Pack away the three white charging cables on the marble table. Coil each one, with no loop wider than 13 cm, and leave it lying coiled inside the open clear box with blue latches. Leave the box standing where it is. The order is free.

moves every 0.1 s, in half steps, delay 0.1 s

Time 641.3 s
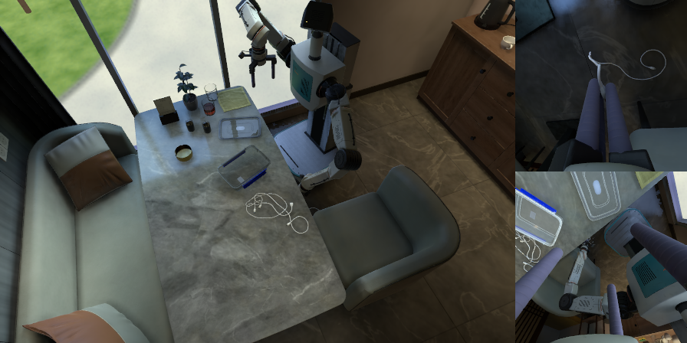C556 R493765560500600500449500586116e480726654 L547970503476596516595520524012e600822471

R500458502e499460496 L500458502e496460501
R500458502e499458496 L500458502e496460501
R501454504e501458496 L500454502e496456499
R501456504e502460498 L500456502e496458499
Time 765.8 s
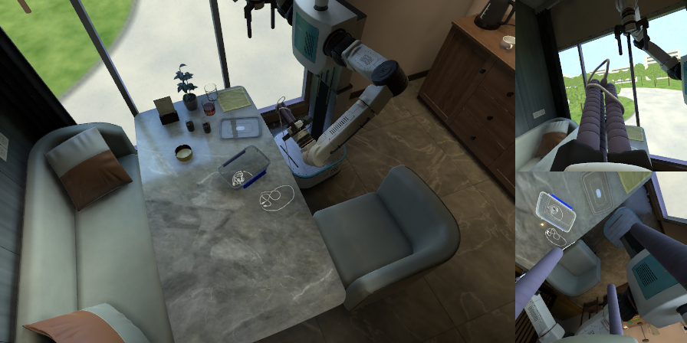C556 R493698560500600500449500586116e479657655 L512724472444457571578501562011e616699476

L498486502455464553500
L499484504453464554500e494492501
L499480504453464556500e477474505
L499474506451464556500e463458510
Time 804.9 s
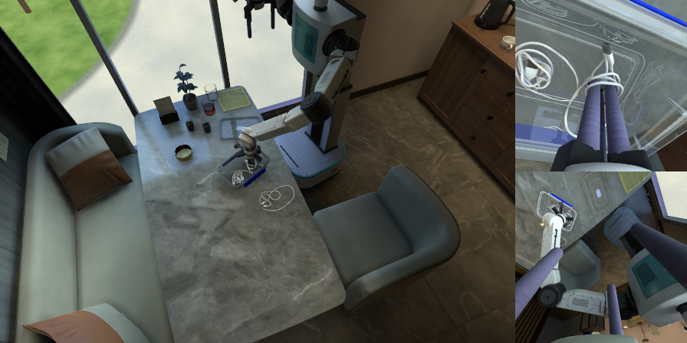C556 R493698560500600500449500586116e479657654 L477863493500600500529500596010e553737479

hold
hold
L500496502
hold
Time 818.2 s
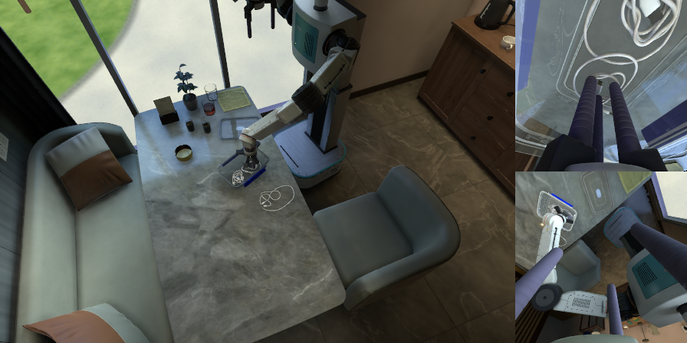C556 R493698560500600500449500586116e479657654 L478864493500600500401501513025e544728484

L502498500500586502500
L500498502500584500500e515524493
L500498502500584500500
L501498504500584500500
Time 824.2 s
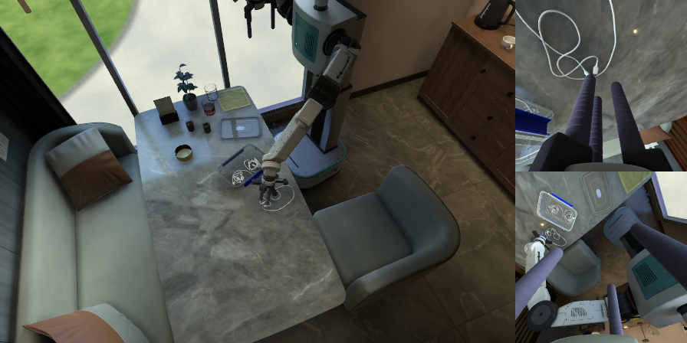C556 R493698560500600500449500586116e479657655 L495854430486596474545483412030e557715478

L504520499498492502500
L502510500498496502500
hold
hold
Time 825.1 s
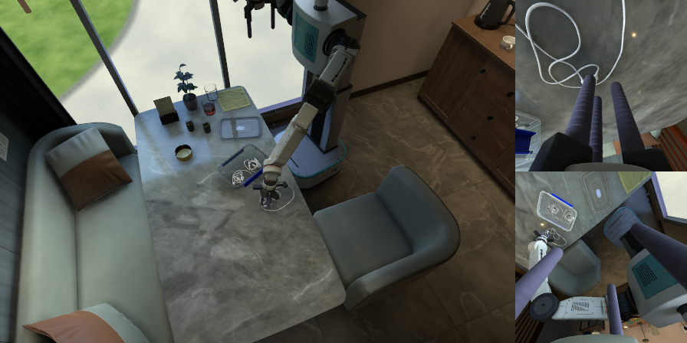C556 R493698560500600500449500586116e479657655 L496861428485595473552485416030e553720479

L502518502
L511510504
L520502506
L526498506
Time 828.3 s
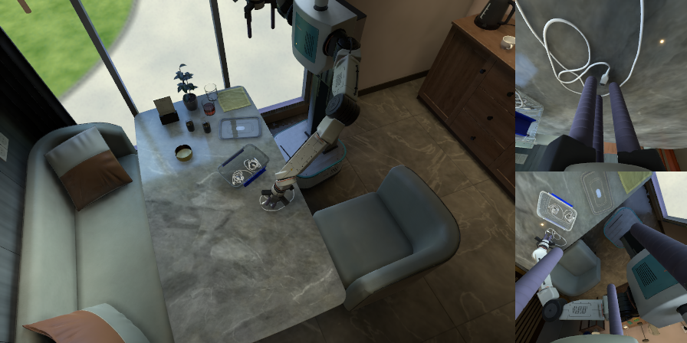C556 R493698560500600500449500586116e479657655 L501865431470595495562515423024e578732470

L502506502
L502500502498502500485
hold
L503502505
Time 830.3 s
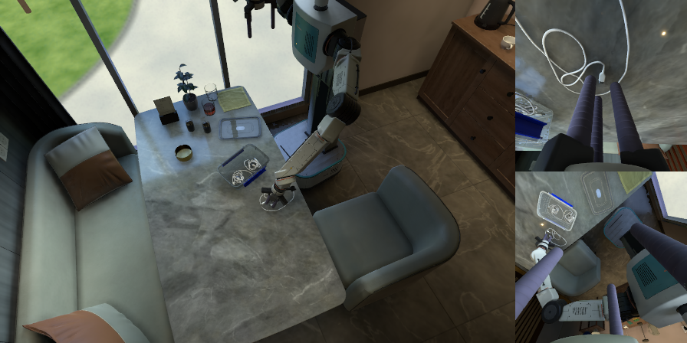C556 R493698560500600500449500586116e479657655 L502863431474596495545508411028e578730470

L509498502484590477500
L509496502487592478500
L506494501489590480500e482528504
L509496502494586481500
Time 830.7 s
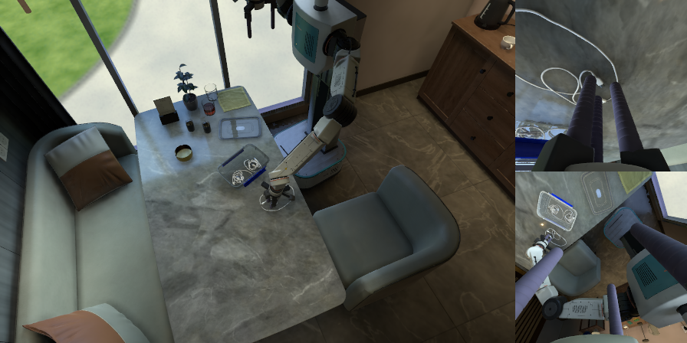C556 R492698560500600500449500586116e479657655 L504863431487599498480496402028e576733471

L509496502496580482500
L506496501499564486500
L502496502500542492500
L503502503499522496500
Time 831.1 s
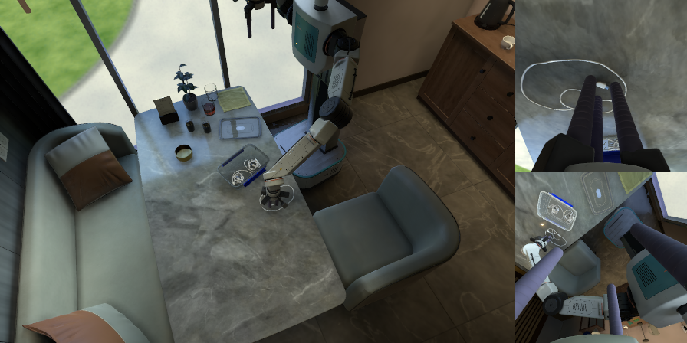C556 R493698560500600500449500586116e479657655 L505863430499600500431499427028e572737472

L503510503
L501516504
L500516502
L500512502
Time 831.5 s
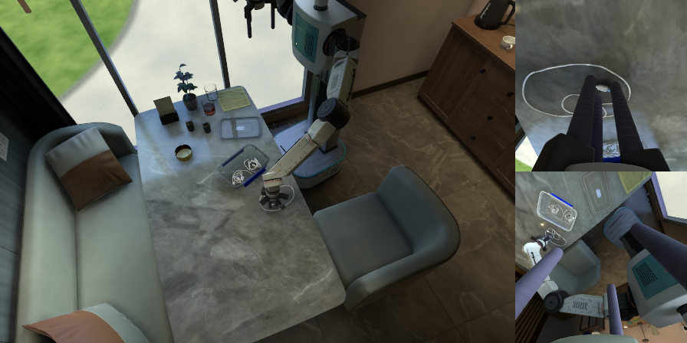C556 R493698560500600500449500586116e479657655 L505866431500600500427500432028e570739472

L501508504
hold
L500502502
hold
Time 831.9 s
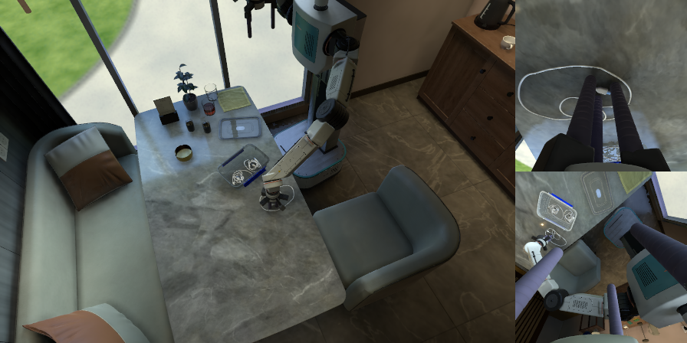C556 R493698560500600500449500586116e479657655 L505867430500600500427500432028e569741473

hold
hold
L500502502500500500490
hold
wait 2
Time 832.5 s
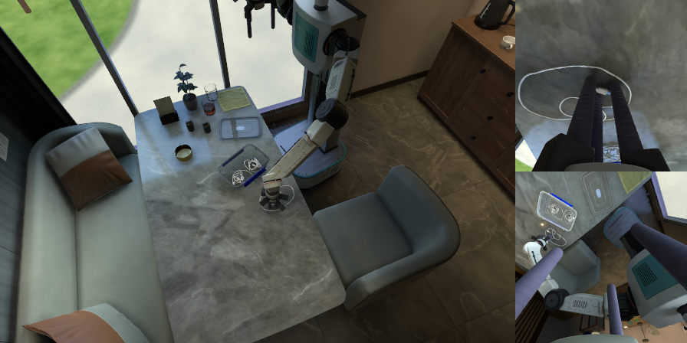C556 R493698560500600500449500586116e479657655 L505867430500600500427500432024e569741473

hold
hold
L503502503500500500492
hold
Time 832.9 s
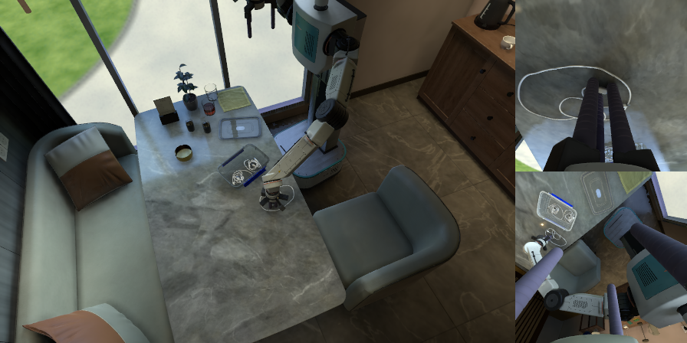C556 R493698560500600500449500586116e479657655 L505867430500600500427500432015e569741473

hold
hold
L507506505500488500500
L512506506500468500500
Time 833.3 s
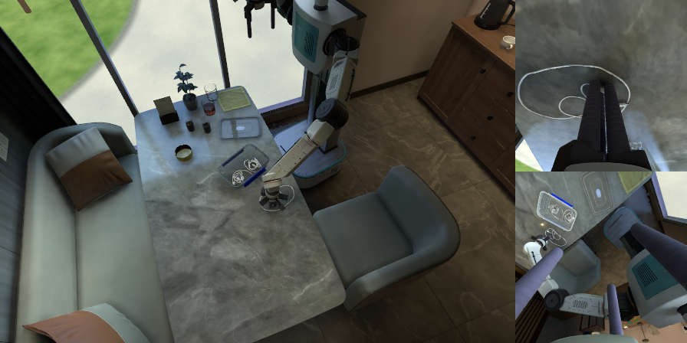C556 R493698560500600500449500586116e479657655 L505867430500600500428500431010e569741473

L516506509500452500500e502498500
L521506510500444498503e504500499
L523506511502442498500e500498500
L523506509502440498500
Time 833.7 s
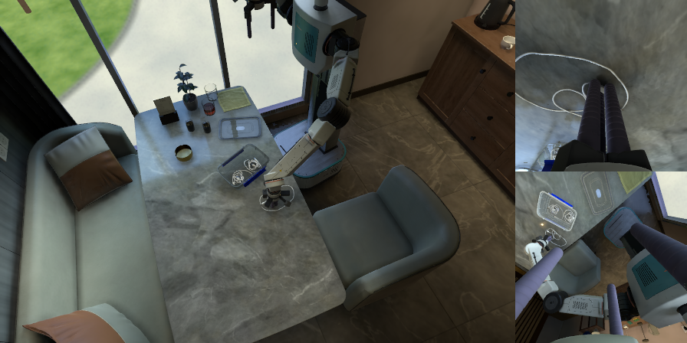C556 R492698560500600500449500586116e479657655 L507867431499600499457499410012e570739472

L520502508502440498497
L500498502500500500500
hold
L500498502500500500496
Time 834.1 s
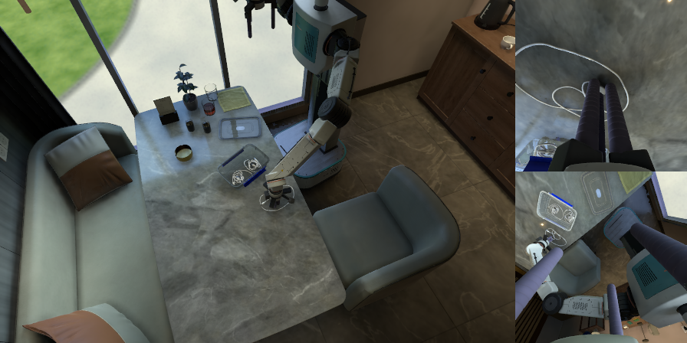C556 R493698560500600500449500586116e479657655 L508867432500600500471500404011e571737472

L500498502
hold
L500500502498500500509
hold
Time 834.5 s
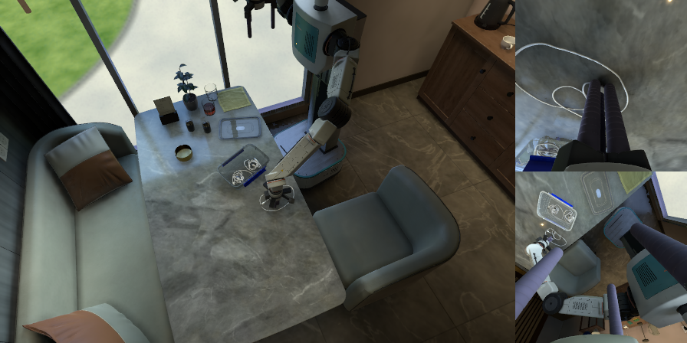C556 R493698560500600500449500586116e479657655 L508867432500600500471500404009e571737472

L500498502500498500511
L500492502
L500490502
L501490504498502500500
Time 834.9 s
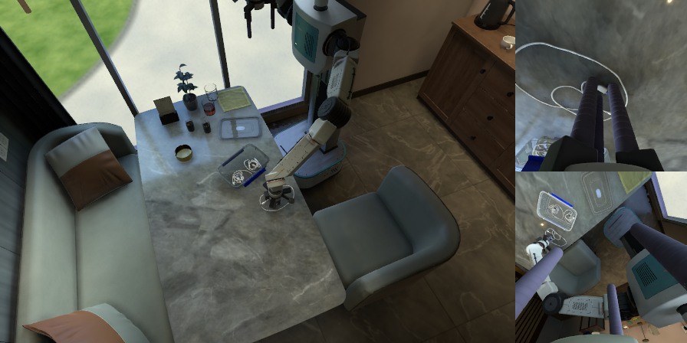C556 R492698559500600500449500586116e479657655 L508867431500600500472500404021e571737472

L499492504495506503500
L498490502493510506500
L500488500490512509500
L500488498486516511500
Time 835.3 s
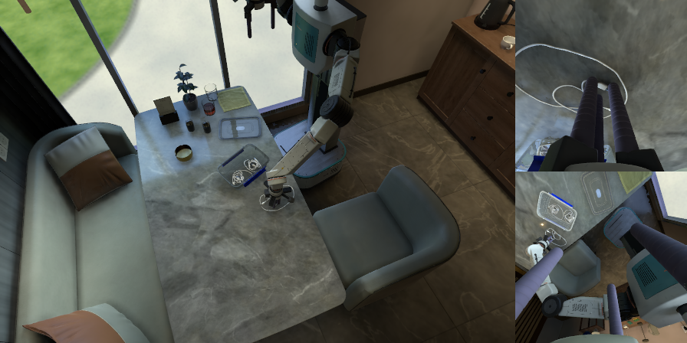C556 R493698560500600500449500586116e479657655 L508865431496600496467495406021e572735471

L498486498484518512500
L498486500486518511500
L497488503488516511500
L497490503490512509500
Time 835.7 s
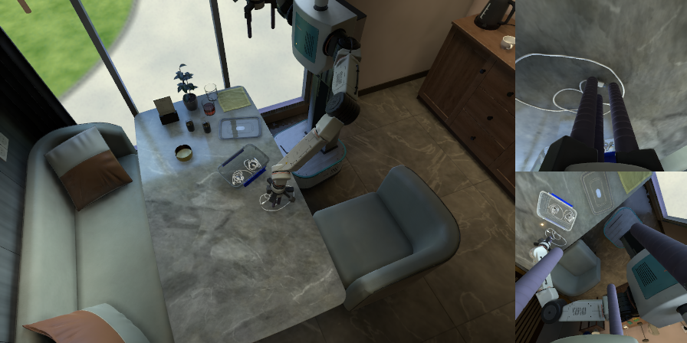C556 R493698560500600500449500586116e479657655 L507863431487598487455482412021e578730470

L500492502493508506500
L500494502497506503500
hold
hold
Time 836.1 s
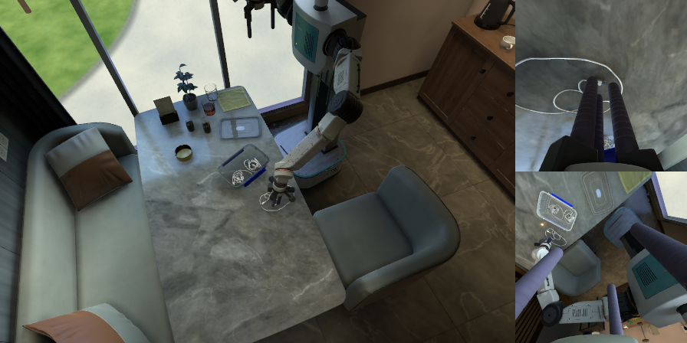C556 R493698560500600500449500586116e479657655 L507862431482597483451477416021e580728470

L501498504498504500500
L503498503497510503497
L505498503495516503500
L505500503493520504497e516512496
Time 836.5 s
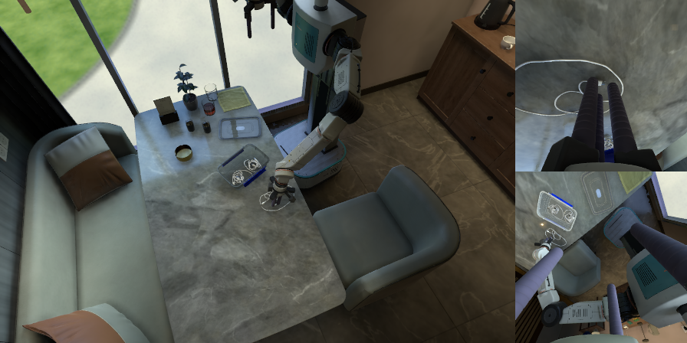C556 R492698560500600500449500586116e479657655 L507862431480596483447475419019e581728470

L505500503493526504500
L505500505491530504500
L505500505491532504500
L503500505491532504495
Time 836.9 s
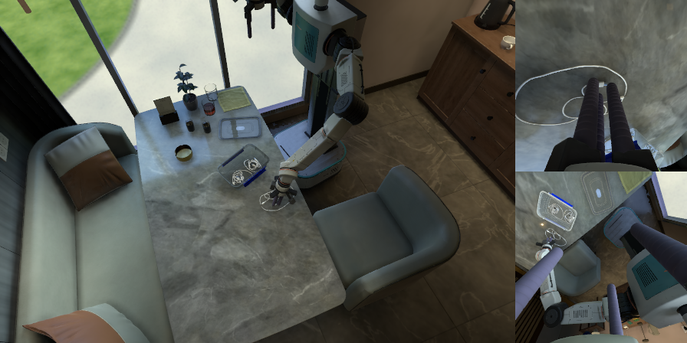C556 R493698560500600500449500586116e479657655 L508863431474595482432468434016e585729469

L505500505491530506500
L505500505491526506500
L503500505493522504500
L503500505494518501500
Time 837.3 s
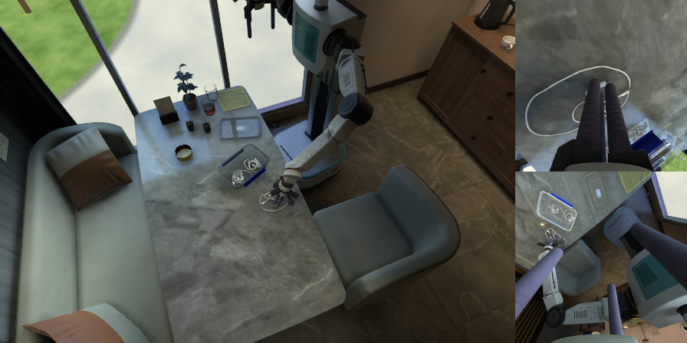C556 R493698560500600500449500586116e478657655 L509864431467593482421462452011e590730469

L501504504496510501500
L501508504
L501510504
L501510504
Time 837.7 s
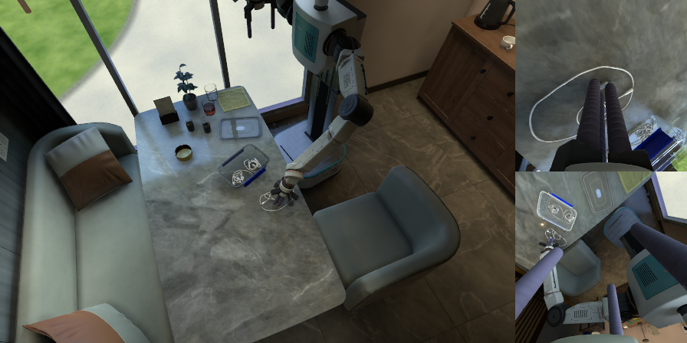C556 R493698560500600500449500586116e478657655 L509866432465592482418461458011e591731469

L503506503
hold
hold
hold
L502502502500498500500
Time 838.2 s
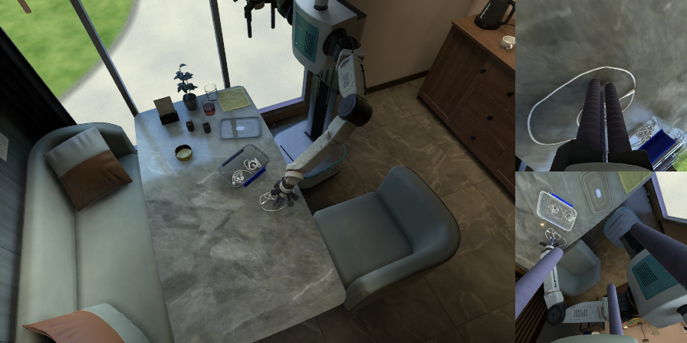C556 R493698560500600500449500586116e479657655 L509866432465592482418460458011e590732469

L500502500500488500500e488504501
L500502498500476500500e488508501
L497500495500468500500e494512501
L496500493500464500500
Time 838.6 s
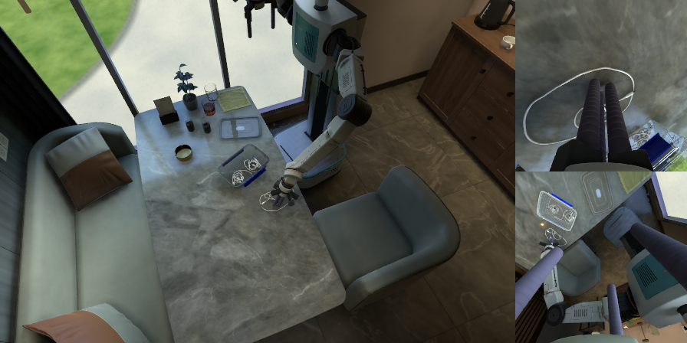C556 R493698560500600500449500586116e479657655 L509866431467592479422461451011e589732469

L499500494500462500500
L501500494500462500500
L503500493498462500500
L505500493498462500500
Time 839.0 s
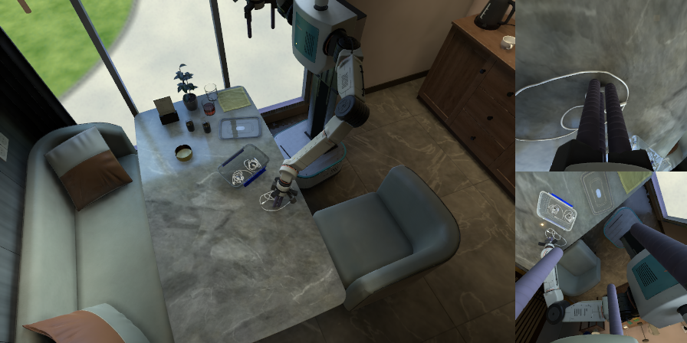C556 R493698560500600500449500586116e479657655 L509866430474592471439461431011e587733469

L505500495500464500500
L505500497500464500500
L505500497500462500500
L507500496500462500500
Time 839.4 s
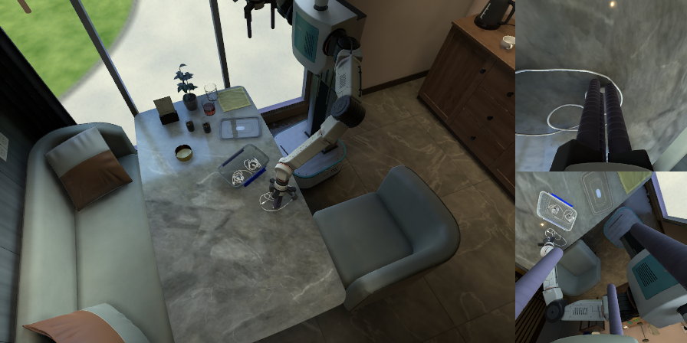C556 R493698560500600500449500586116e479657655 L509866428483592464461461417011e583734469

L507500496500462500500
L509500496500462500500
L510500498500462498500e473508506
L510500498500462498500e473512506
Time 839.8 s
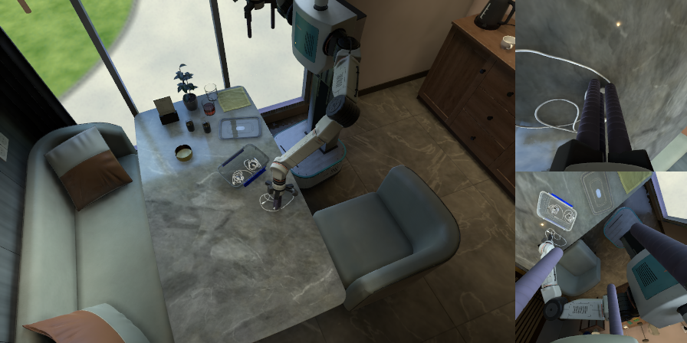C556 R493698560500600500449500586116e479657655 L510866427493592461487461409012e578734470

L510500498500462500500e475512506
L510500498500464500500
L510500500500464498500
L511500502500462498500
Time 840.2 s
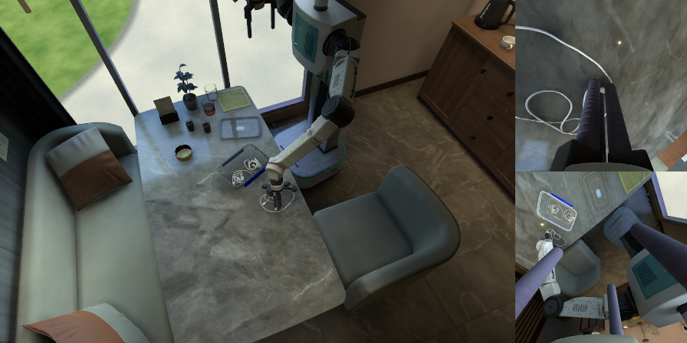C556 R493698560500600500449500586116e479657654 L512866426505592461513461409012e573735471

L511500502500462500500
L513500503500462500500
L513500501500462498500e477516509
L511500502500464498500e479520509
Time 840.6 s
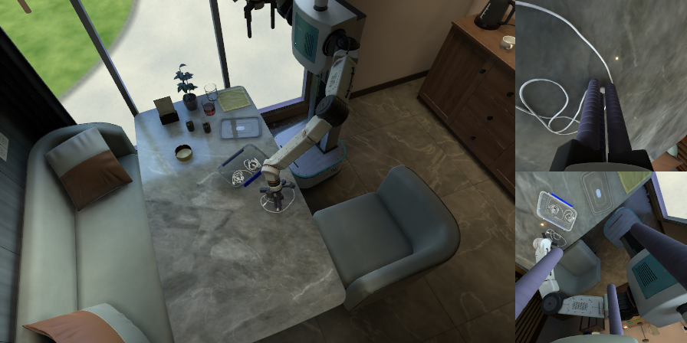C556 R492698560500600500449500586116e479657654 L514866427516592464538461416011e568736473

L511500504500464500500
L513500505500462500500
L514500507500462498500
L512502508500462498500
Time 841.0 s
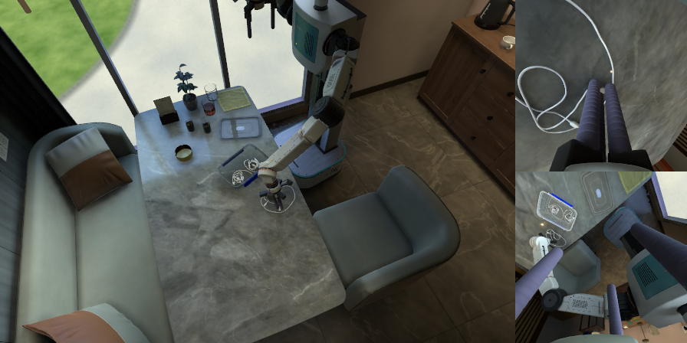C556 R493698560500600500449500586116e479657654 L515866427525592470561461431012e564738474

L514500507500462500500
L514502507500464500500
L514500507500464500500e487526505
L514500509502462498500
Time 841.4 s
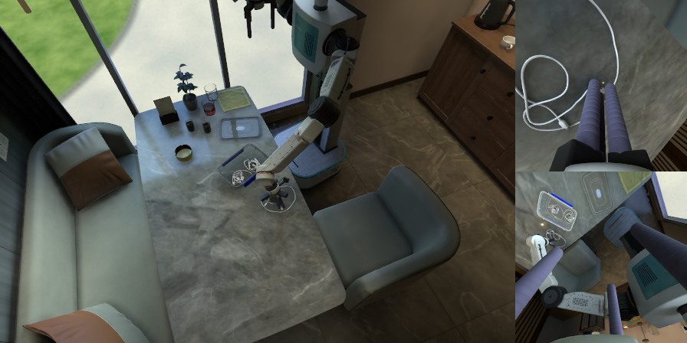C556 R492698560500600500449500586116e479657654 L517866428533592478578461451012e561740476

L514502509502462500500
L515502511500464500500
L517502513500466498500
L515502513500466500500
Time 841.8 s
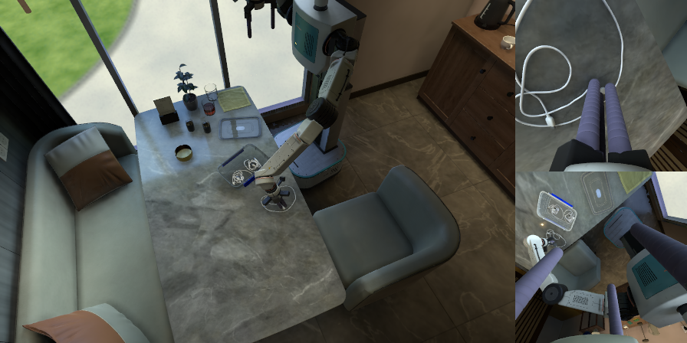C556 R492698560500600500449500586116e479657654 L520866429538592489588461475012e559743476

L515502513502468500500
L517502511502470500500
L517502513502472500500e502520502
L515502513500474500500e504520499
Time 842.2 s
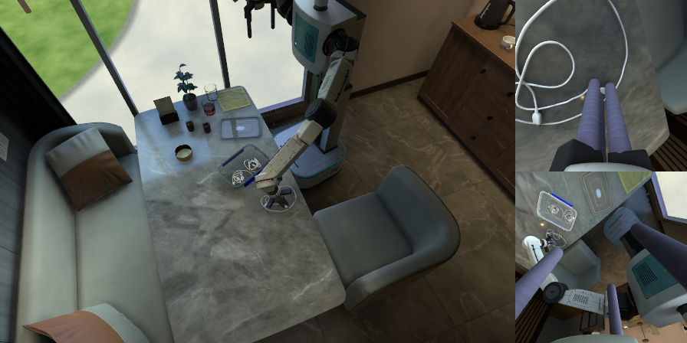C556 R493698560500600500449500586116e479657655 L522866431539592498592461497012e559744477

L515502513500478498500
L515502513502480498500
L515502513502482500500
L515504513502482500500
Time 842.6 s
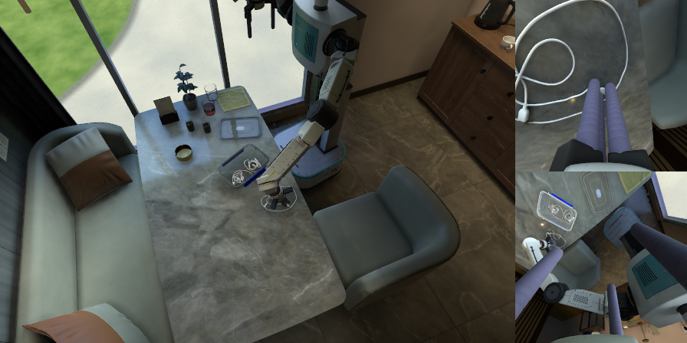C556 R493698560500600500449500586116e479657655 L524866433539592505591460513012e560745476

L515504513502482500500
L515504513500482500500
L513504513500482500500
L511504512
